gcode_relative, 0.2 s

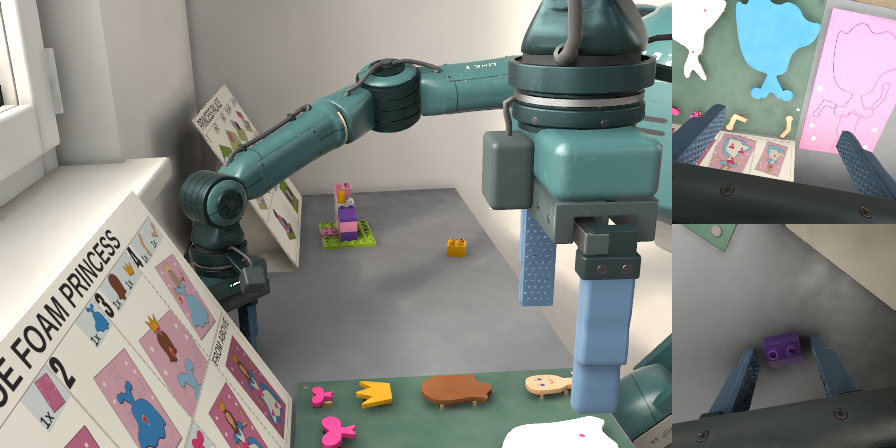R 573 -41 17, 0 0 -100, 65 76 0, 51. L 287 384 269, 0 0 -100, 0 100 0, 110. Base. Camera 396 748 461, 4 -95 -32, -100 -3 -4

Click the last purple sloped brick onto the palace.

T1 G91 G1 X0.0 Y-0.4 Z-0.2 A0.0 B0.0 C0.0 S13.5
